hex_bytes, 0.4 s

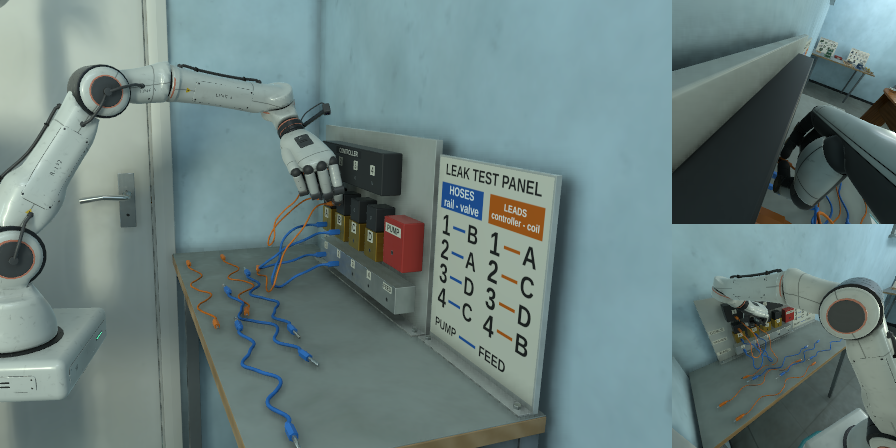R 0 243 1340, 30 95 11, 35 0 -94, 0, tips 23 52 155, 26 78 157, 10 64 89, -15 61 79, -32 59 72. Base. Camera 436, 0 21 98, 100 -2 0

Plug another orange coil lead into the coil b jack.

800800800800800800E3980B77A8017F288D7F38007F38658027D38728067D7858800800800
